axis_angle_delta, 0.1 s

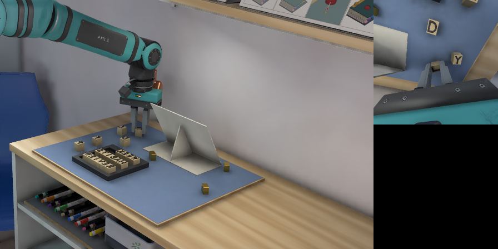R 778 28 813, 0 0 -100, -45 90 0, 21. Camera -392 -1174 1490, 70 61 -36, 68 -73 7

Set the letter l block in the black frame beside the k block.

position: 0.0 0.0 2.0; gripper: 0.0
